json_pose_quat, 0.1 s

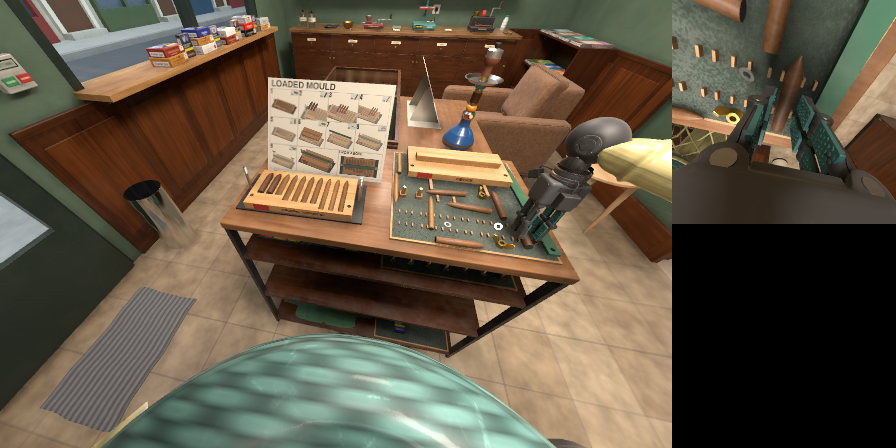R 578 -445 43, -14 0 -99, -7 -100 1, 30. Camera 128 9 493, 66 9 -74, 13 -99 0
{"arm": {"position": [0.578, -0.445, 0.043], "rotation": [0.003, 0.997, -0.035, -0.068], "gripper": 0.030}}

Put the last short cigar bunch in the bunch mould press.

{"arm": {"position": [0.577, -0.445, 0.037], "rotation": [0.002, 0.997, -0.035, -0.066]}}
